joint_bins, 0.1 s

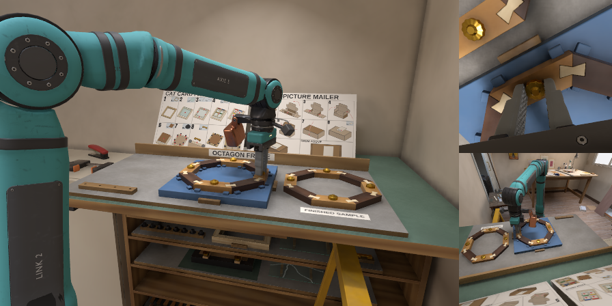R joints 18 1 100 0 79 -105, 634 -190 65, 0 0 -100, -100 5 0, 22. Base. Camera -138 -461 338, 87 42 -26, 44 -90 1

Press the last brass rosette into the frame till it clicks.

128 128 127 128 129 128 0 128 128 128
